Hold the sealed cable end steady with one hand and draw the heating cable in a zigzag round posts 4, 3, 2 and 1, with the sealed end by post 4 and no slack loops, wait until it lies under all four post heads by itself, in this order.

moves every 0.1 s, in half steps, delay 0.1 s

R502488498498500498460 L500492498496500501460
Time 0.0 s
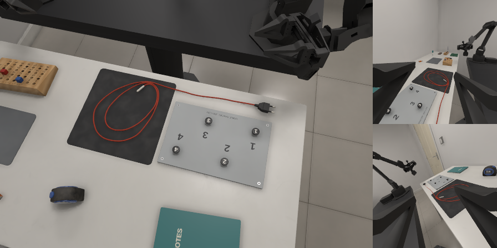C568 R399612384579513440438513422066 L533605342401508490493527596066

R510490490497496505460 L496500489497502496460
R526492476495492515460 L489512476500504490460
R547502460494484530490 L477530458502508479488
R567518448495474544500 L466550442504510471500
R580532441494466552500 L458566431507512462500
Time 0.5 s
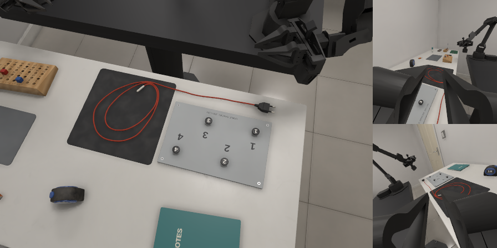C568 R403614381580521443441506419020 L531609338401514492496526597026

R585538436493460556500 L455578427508514460500
R589542433493454555500 L454582424508514458500
R588542431492450553500 L454582424508514458500
R588542431492446551500 L455582419508516458500
R589542433493442546500 L455584419508516460500
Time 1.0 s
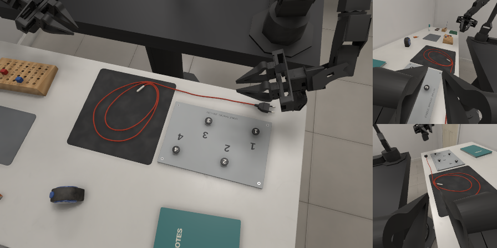C568 R419624369579551466467489406020 L523626325409541504511516598024

R589542435494436540500 L455584417508516460500
R589542435495434536500 L453582420509516462500
R587542436498432531500 L457570427505516466500
R589540437499432527500 L465556438503514475500
R588538442502434520500 L476538452499508484500
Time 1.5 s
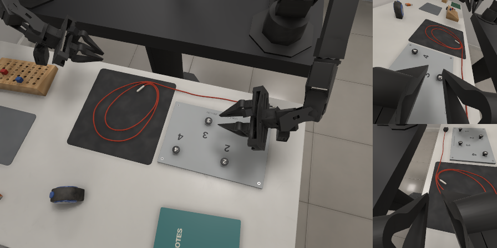C568 R435636356571571499513486402020 L515644311424563517524502597024

R585536446503438514500 L487520464
R575536458504448509500 L493508475
R563538477503464505500
R552538494500478502500
R544540505
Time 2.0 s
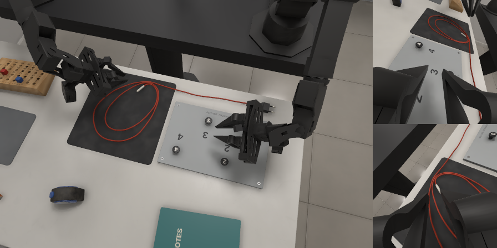C568 R449648348558577527548494412020 L513650307428567520526499597024

R536536509498494498500
R526524509
R517510505
R510494500495500497500
hold
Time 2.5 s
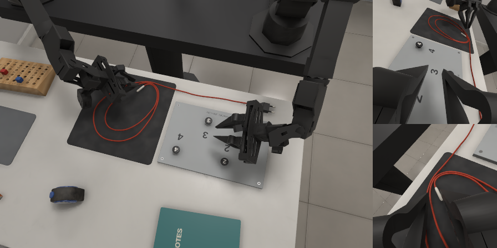C568 R454657350557577529550496414020 L513650307428567520526499597024

hold
hold
R510488500
R512498500497502495500
R515508501496502493500
R516516501496502493500
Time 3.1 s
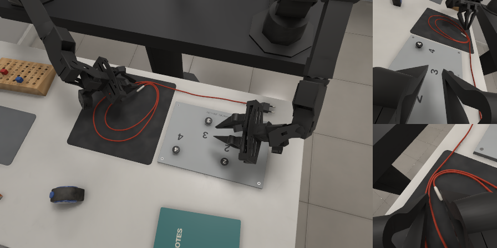C568 R454659350557577528549495413020 L513650307428567520526499597024

R516518501
R515518501497500495500
R511514502
R509508502
hold
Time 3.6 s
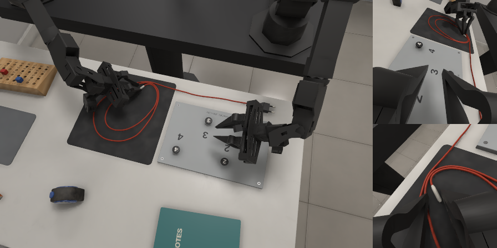C568 R455664349560575527548493413021 L513650306428567520526499597024

hold
R507508503496500501478
hold
hold
hold
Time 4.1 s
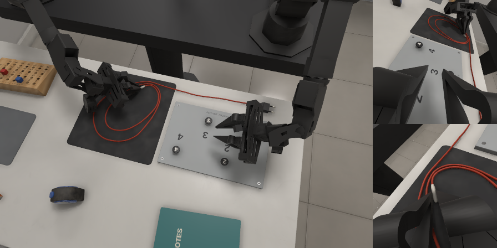C568 R455664349561575527548493412005 L513650306428567520526499597024

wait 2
R510476500494498499500 L490484492494504501500
R514446497491498498500 L483482495489508498500
R515408491 L464478505480524492500
R512374487489502496500 L442476518468544484500
R498362480489514496500 L422478530463562479500
R477370476489530498500 L410480538463574477500
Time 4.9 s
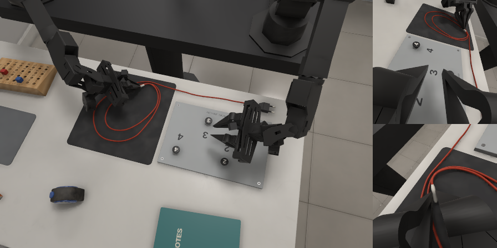C568 R455659349559576527547494412005 L509651309436573524539504592024

R454394473490550502500 L406482541465580478500
R434414466492568502500 L406486541471584479500
R425420460491578498500 L411492542478586480500
R423422460490582492500 L413490544482586483500
R423422462489582486500 L413490546489588486500
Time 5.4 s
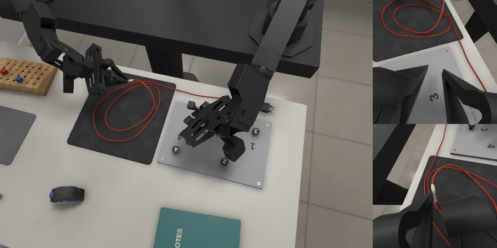C568 R447648346562578506517494402005 L494651317462585536578509561024

R425422464490582480500 L411488546494588489500
R427422464491582473500 L409488547500588490500
R429426463492578469500 L411488546507586493500
R438432467492568469500 L417492545511582494500
R447438472492554471500 L429500545513572495500
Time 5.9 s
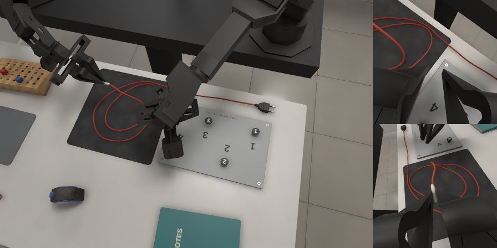C568 R433641340563571470463494407005 L478652327496588548600501506024

R465446480494534479500 L455514542512550498500
L479524537508530498500
L493524524
L498518511
L499510506
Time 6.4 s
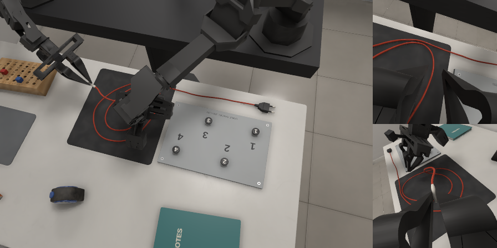C568 R426638337562565455442499419005 L470658336517583553596499472024

R497460495491502496500
hold
L495488503498502502500
hold
L494488501
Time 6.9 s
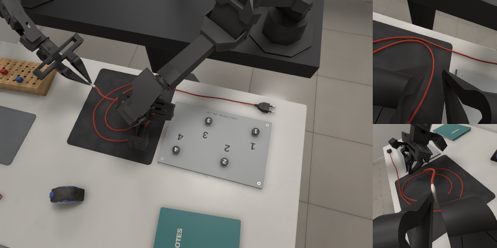C568 R426638337562564454441499419005 L470660336517583553596498472024

L496496501
L498506500500502502500
L500518498
L500524498
L499524496
L499522496
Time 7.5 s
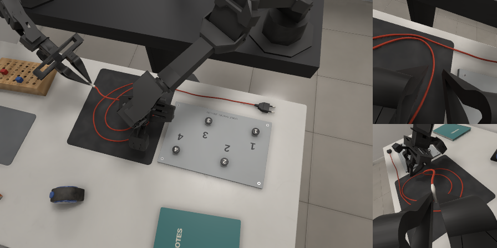C568 R426638337562564454441499419005 L471664336518582554596498471024

L497518496
L497512496
L497504496
hold
hold
L497504496498500500476
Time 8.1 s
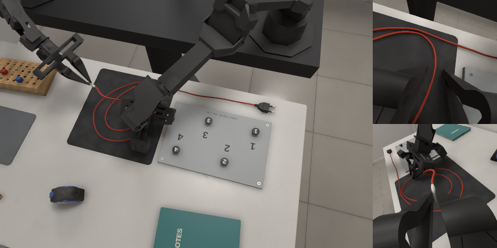C568 R426638337562564454441499419005 L471667336517582554596499471024

hold
L501506496
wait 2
R500462492 L499490496496500501500
L498472498495500503500
L501450504
L504428509495498503500
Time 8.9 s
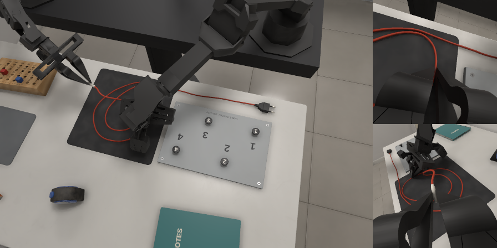C568 R426638337562564454441499419005 L470667336517582554596499471002

R502464491 L505410515491488504500
R506468489 L507404517487476505500
R522480485493496497500 L515416522481456506500
R538492484496492501500 L523430522477436509500
R551506482496488503500 L529440521478420511500
